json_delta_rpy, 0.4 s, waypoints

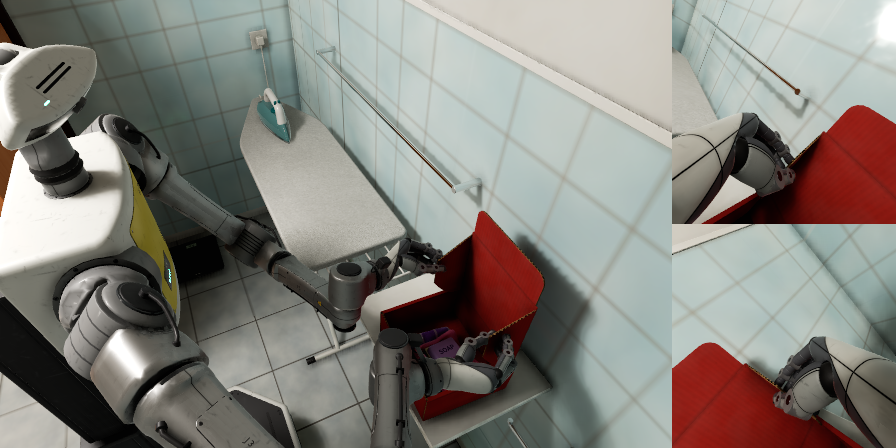R 675 -328 252, 87 47 -16, 48 -88 0, 5, tips 17 43 133, 25 64 136, 6 64 136, -12 60 131. L 679 -124 251, 83 -44 -35, -47 -88 0, 5, tips 17 -41 134, 25 -63 136, 6 -61 135, -11 -60 130. Base. Camera 262 -620 999, 24 67 -70, 92 -39 -6

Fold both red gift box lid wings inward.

{"right": {"position": {"x": 1.9, "y": 9.4, "z": -1.4}, "rotation": {"roll": 0.5, "pitch": -0.7, "yaw": -0.2}, "grip": 0.00, "thumb": {"thumb_x": -1.9, "thumb_y": 6.4, "thumb_z": -2.1}, "index": {"index_x": -0.5, "index_y": -7.1, "index_z": -2.5}, "middle": {"middle_x": 0.0, "middle_y": -4.8, "middle_z": -1.4}, "ring": {"ring_x": 0.0, "ring_y": 0.5, "ring_z": 0.7}}, "left": {"position": {"x": 1.0, "y": -6.8, "z": 0.0}, "rotation": {"roll": 0.2, "pitch": -0.1, "yaw": 0.5}, "grip": 0.00, "thumb": {"thumb_x": 0.3, "thumb_y": -8.9, "thumb_z": -3.1}, "index": {"index_x": -1.1, "index_y": 9.3, "index_z": -3.1}, "middle": {"middle_x": 0.0, "middle_y": 0.9, "middle_z": -0.2}, "ring": {"ring_x": 0.0, "ring_y": -0.1, "ring_z": 0.0}}, "base": {"forward": 0.0, "left": -0.1, "turn_left": 0.0}}
